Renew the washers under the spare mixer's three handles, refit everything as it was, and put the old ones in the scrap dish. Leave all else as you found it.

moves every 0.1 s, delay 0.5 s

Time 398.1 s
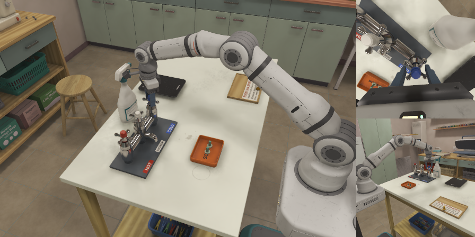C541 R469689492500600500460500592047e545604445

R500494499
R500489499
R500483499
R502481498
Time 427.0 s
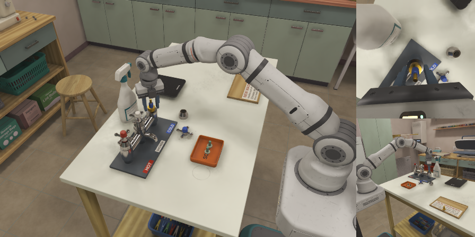C541 R469698492500600500595500530043e543608446

R500500500499554500500
R500500500500554500500
R500500500500554500500
R500499499500554501500
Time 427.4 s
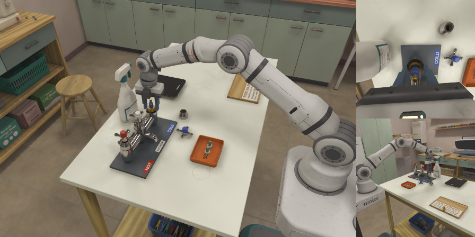C541 R469698492500600500592500462043e543608446

R501499500500554501500
R501499500500554500500
R500500500499554500500
R500501500499554500500
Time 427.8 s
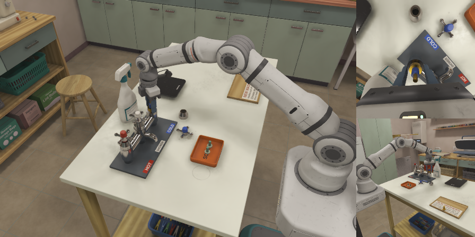C541 R469698492500600500540500408043e543608446

R500500500500555500500
R500499500500555500500
R500499500500554501500
R501500500499554501500
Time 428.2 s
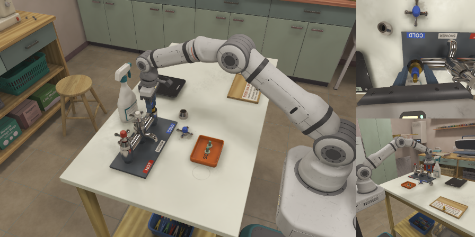C541 R469698492500600500464500407043e543608446

R501500500499554500500
R500500500499554500500
R499500500500554500500
R500499500500554500500
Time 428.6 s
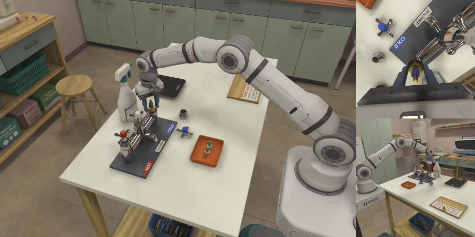C541 R469698492500600500409500459043e543608446

R500499499500549500500
R500500500500541500500
R500500500500528500500
R501499500500513500500
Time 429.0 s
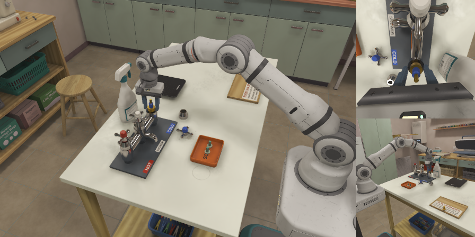C541 R469698492500600499406500534043e543608446

hold
hold
R500500500500500500478
hold
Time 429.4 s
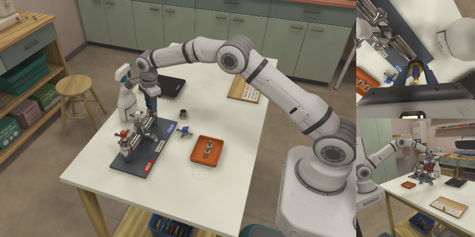C541 R469698492500600500449500586043e543608446

hold
hold
hold
hold
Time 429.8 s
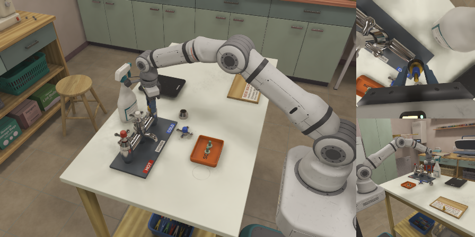C541 R469698492500600500460500592043e543608446

R500500499500493500500
R500500499500481500500
R500500499500467500500
R500500499500455500500
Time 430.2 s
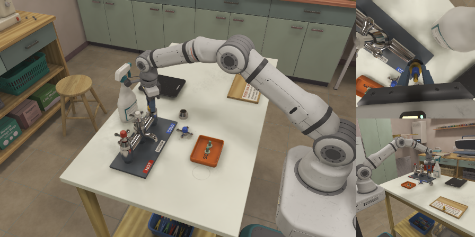C541 R469698492500600500460500592030e543608446

R500500499500448500500
R500500499500446500500
R500500499500445500500
R500500499501445500500
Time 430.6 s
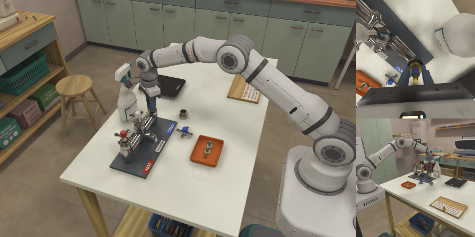C541 R469698492500600500445500583030e543608446

R500500499501445500500
R501500499501445500500
R501500499501445500500
R501500499501446500500
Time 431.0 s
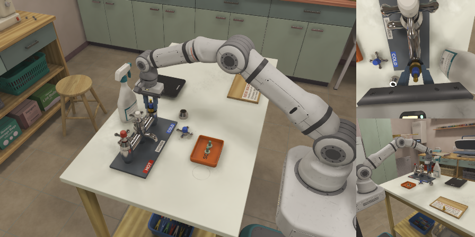C541 R469698492500600499403500526030e543608446

R501500499501446500500
R501500499501445500500
R501500499501445500500
R501500499501445500500
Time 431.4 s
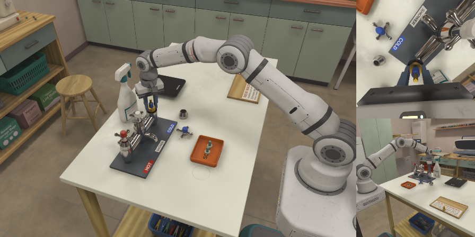C541 R469698492500600499413500450030e543608446

R501500499501445500500
R501500499501445500500
R501500499501446500500
R501500499501446501500
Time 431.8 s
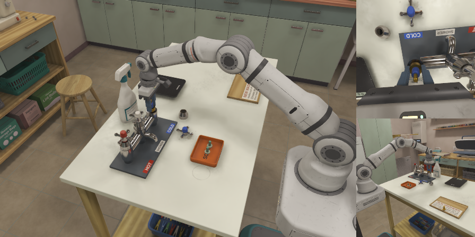C541 R469698492500600499473499404030e543608446

R501500499501445501500
R501500499501445500500
R501500499501445501500
R501500499501445501500
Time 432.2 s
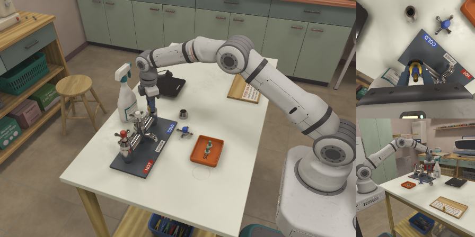C541 R469698492501600499548499412030e543608446

R500500499501450501500
R500500499501459501500
R500500499501472501500
hold
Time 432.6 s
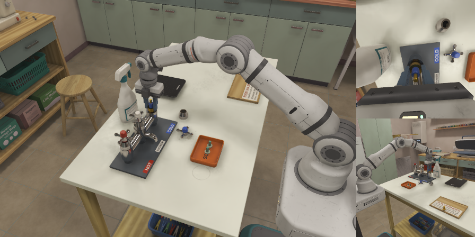C541 R469698492501600499596499471030e543608446

R500500499500496501500
hold
hold
hold
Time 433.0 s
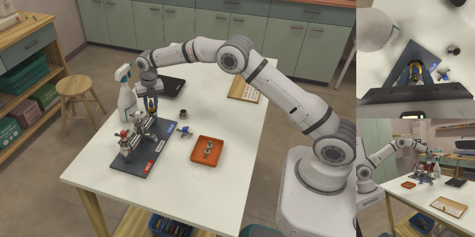C541 R469698492501600500594500534030e543608446

R500500499500501501513
hold
hold
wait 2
R501499501500500500500
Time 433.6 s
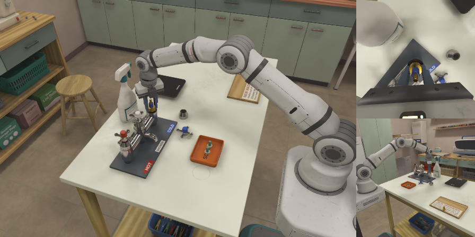C541 R469698492500600500591500541030e543608446

R501500500500506500500
R500500500500518500500
R500500500500533500500
R500500500500545500500
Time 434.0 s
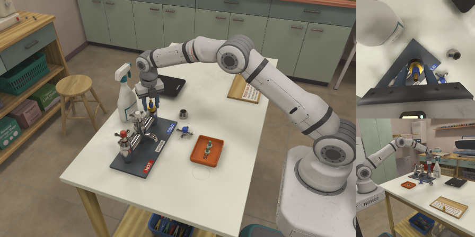C541 R469698492500600500592500540043e543608446

R500499500500551500500
R500499500500554500500
R500500500500554500500
R500500500499554500500
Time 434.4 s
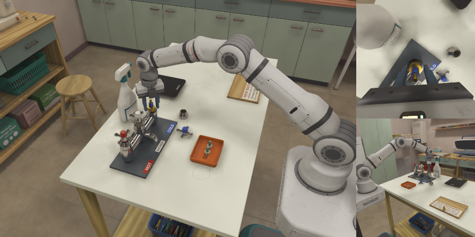C541 R469698492500600500595500530043e543608446

R500500500499554501500
R501500500500554500500
R501499500500554500500
R500499500500554500500
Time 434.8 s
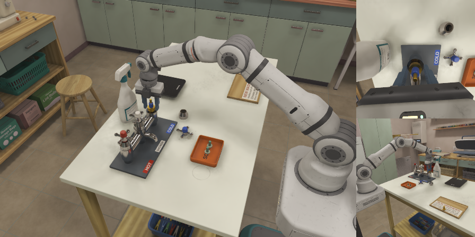C541 R469698492500600500593500462043e543608446

R500500500500555500500
R500500500499555500500
R500500499499554501500
R500499500500554501500
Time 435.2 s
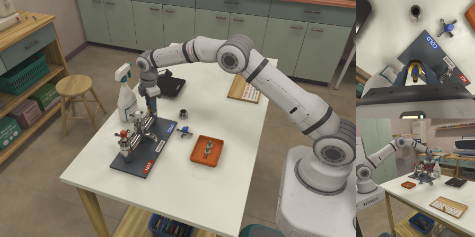C541 R469698492500600500540500408043e543608446

R500499500500554500500
R500500500499554500500
R500501500499554500500
R501500500500554500500
